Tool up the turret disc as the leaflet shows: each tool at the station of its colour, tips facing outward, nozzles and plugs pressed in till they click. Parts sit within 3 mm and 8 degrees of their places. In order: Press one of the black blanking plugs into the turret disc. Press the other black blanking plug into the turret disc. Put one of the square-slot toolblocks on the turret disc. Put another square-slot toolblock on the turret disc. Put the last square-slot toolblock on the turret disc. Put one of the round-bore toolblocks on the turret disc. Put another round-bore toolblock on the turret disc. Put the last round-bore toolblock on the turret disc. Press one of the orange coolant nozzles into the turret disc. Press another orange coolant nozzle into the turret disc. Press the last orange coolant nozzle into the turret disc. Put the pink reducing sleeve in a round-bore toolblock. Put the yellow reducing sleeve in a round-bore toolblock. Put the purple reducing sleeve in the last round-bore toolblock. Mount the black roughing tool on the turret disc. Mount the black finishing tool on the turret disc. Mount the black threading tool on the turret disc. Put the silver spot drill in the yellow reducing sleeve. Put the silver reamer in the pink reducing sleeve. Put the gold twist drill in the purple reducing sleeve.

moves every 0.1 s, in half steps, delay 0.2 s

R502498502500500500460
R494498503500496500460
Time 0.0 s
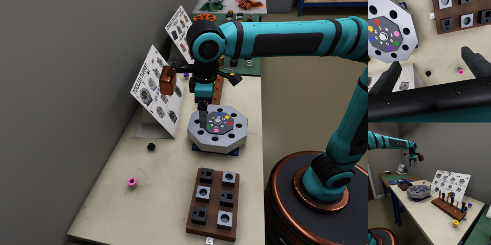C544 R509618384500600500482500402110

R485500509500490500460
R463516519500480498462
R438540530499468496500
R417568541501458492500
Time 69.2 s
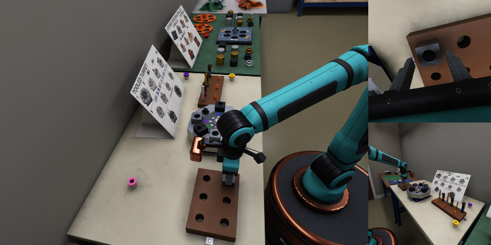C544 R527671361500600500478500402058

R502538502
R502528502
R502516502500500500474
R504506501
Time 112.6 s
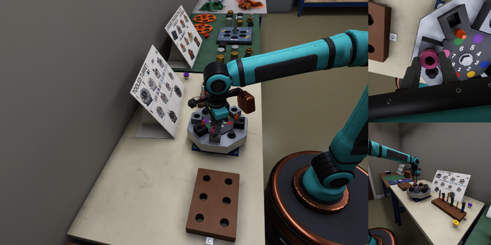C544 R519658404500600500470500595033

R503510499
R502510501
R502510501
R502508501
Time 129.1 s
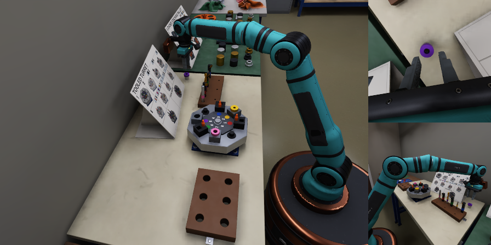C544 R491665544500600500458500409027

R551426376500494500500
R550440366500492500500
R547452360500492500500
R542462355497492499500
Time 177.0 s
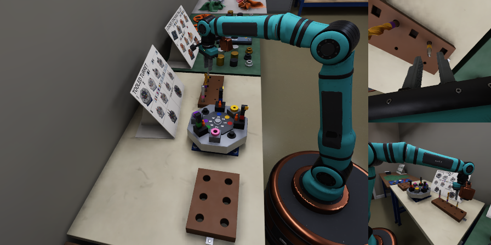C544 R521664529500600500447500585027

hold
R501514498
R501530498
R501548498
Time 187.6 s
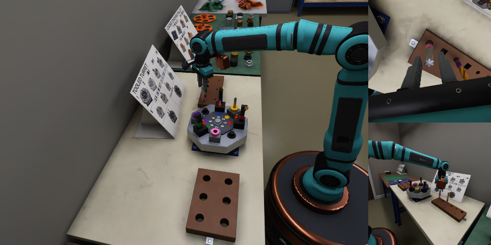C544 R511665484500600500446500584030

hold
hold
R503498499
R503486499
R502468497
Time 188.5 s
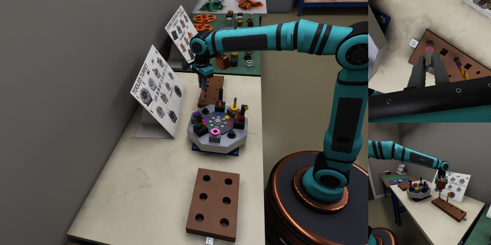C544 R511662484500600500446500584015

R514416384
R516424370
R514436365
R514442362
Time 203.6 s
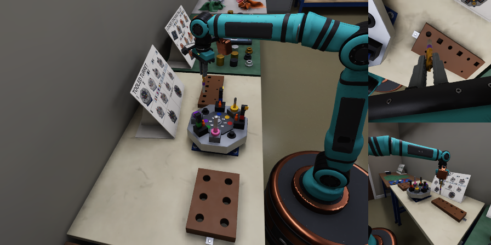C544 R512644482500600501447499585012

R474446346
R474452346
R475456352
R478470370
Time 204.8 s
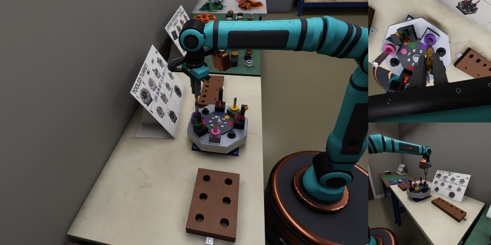C544 R502633431500600501446500584012

hold
hold
R501498503
R502498504
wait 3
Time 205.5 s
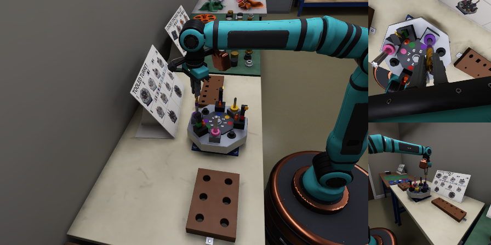C544 R502633431500600501446500584012

hold
R501502498
R501506498
R501510498
R502510501
R502512501
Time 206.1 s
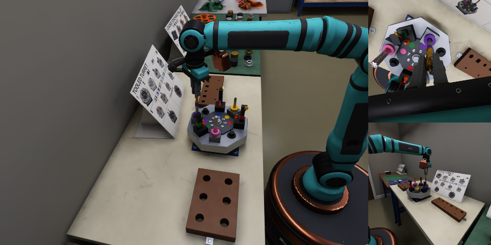C544 R502634431500600501446500584012

R502512501
R503510499
R503510499
R503510499
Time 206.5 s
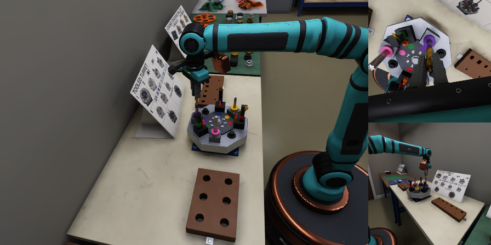C544 R502636431500600501446500584012

R503512499
R503510499
R503510499
R503510499
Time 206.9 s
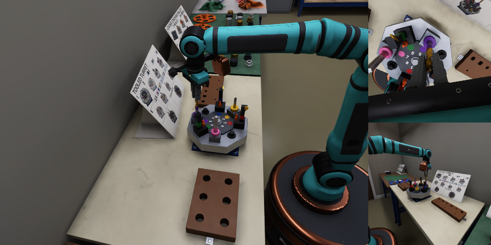C544 R502639431500600501446500584012

R502512501
R502510501
R502510501
R503512499
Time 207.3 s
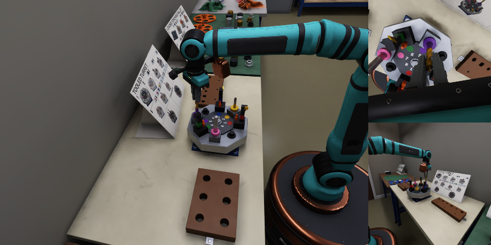C544 R502641431500600501446499584012

R501512498
hold
hold
hold
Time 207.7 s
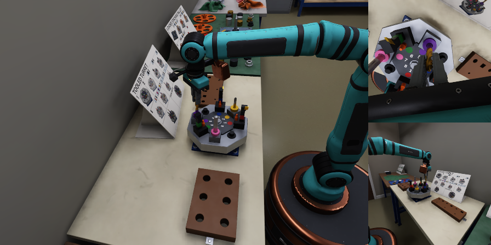C544 R502644431500600501446500584012

R503498499
hold
hold
hold
hold
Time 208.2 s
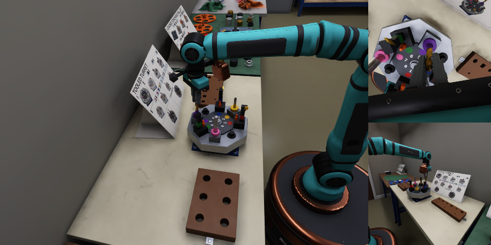C544 R502644431500600501446499584012

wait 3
R503498499500500500515
R503498499500500500512
hold
hold
R500494500
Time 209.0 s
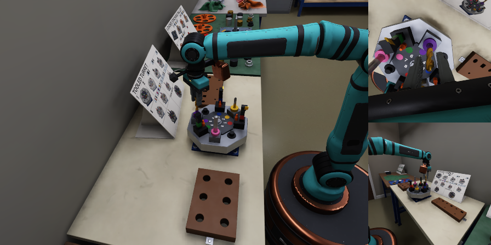C544 R502644431500600501446499584024

R500482500
R503466499
R505440496
R511418490500500500540
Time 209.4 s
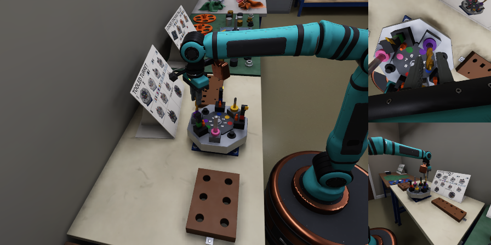C544 R502642431500600501446499584024

R527404472500500500540
R544404457500500500540
R554416449500500500540
R550432451500500500533
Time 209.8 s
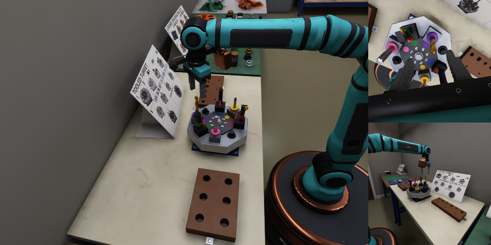C544 R505629428500600501446499584069

R537456464
R525472476
R513486487
hold
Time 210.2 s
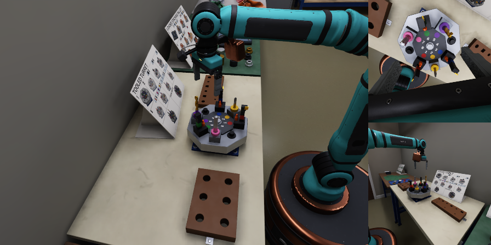C544 R512618421500600501447499585110

hold
R503498499
hold
hold
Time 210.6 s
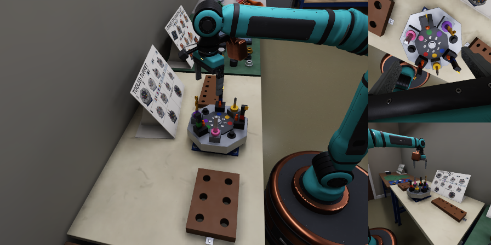C544 R513617420500600501447499585110

hold
hold
hold
hold
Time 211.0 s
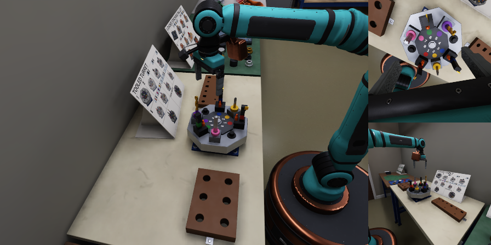C544 R513617419500600501447499585110

hold
hold
hold
hold
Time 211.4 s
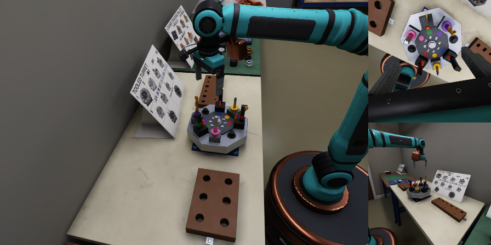C544 R513617419500600501447499585110

done
